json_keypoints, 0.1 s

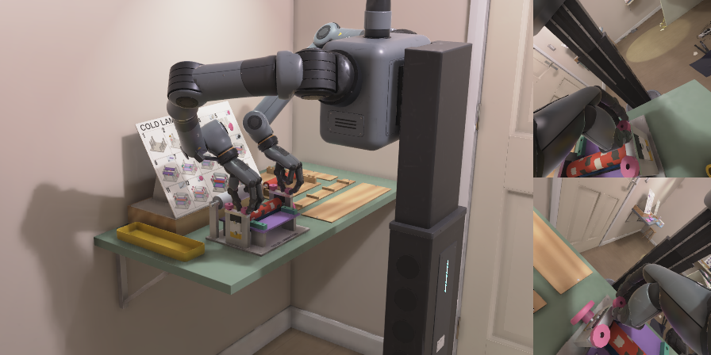R 388 -121 121, 0 1 -100, -98 -19 0, 15, tips 17 31 123, 25 64 124, 6 61 123, -14 42 56. L 389 90 122, 0 1 -100, 98 19 0, 15, tips 16 -31 123, 25 -62 124, 6 -63 124, -14 -43 56. Base. Camera -739 1519 799, 56 -77 -31, -81 -59 0
{"right": {"points": [387.4, -122.1, 240.9, 405.1, -117.8, 121.0, 370.5, -124.4, 120.9], "thumb": [17.5, 30.8, 123.0], "index": [25.1, 64.0, 124.3], "middle": [5.6, 61.0, 123.2], "ring": [-13.5, 42.4, 56.4]}, "left": {"points": [389.6, 89.3, 241.5, 406.7, 93.5, 121.5, 372.3, 86.8, 121.5], "thumb": [15.7, -30.9, 122.5], "index": [24.9, -62.3, 124.0], "middle": [5.6, -62.5, 123.6], "ring": [-13.5, -42.5, 56.3]}, "base": [0.0, 0.0, 0.000]}

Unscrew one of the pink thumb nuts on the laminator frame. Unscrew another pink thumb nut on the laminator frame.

{"right": {"points": [384.8, -121.7, 240.8, 392.8, -114.8, 120.8, 377.1, -127.2, 120.7], "thumb": [20.4, 58.2, 112.1], "index": [24.1, 49.7, 119.4], "middle": [5.6, 50.8, 119.2], "ring": [-13.3, 42.0, 56.5]}, "left": {"points": [387.2, 90.7, 241.4, 394.7, 97.0, 121.4, 379.0, 84.2, 121.4], "thumb": [21.7, -61.3, 109.5], "index": [23.9, -46.8, 118.5], "middle": [5.6, -50.0, 118.0], "ring": [-13.4, -42.4, 56.5]}}
